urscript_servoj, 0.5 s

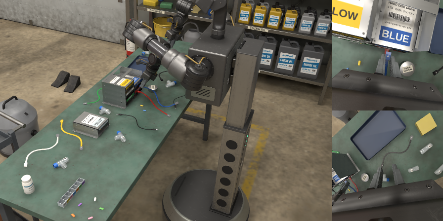R joints 131 49 -121 143 -74 -3 -159, 425 -330 214, 33 -7 -94, -36 -93 -6, 27. L joints 107 -16 -120 107 -65 -15 -149, 467 -41 81, 42 0 -91, 0 -100 0, 13. Torso joints 753. Base. Camera -329 1549 1142, 31 -76 -57, -92 -39 3
servoj([2.2794, 0.8576, -2.1081, 2.5020, -1.2978, -0.0507, -2.7749]) # right
rq_move(192) # right
servoj([1.8747, -0.2724, -2.0870, 1.8685, -1.1426, -0.2592, -2.5992]) # left
rq_move(225) # left
set_torso([0.753])
set_base([0.000, 0.000, 0.0000])

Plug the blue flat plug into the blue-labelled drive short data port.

servoj([1.8740, -0.2697, -2.0884, 1.8635, -1.1407, -0.2585, -2.6059]) # left
rq_move(255) # left
set_base([0.000, 0.000, -0.0001])
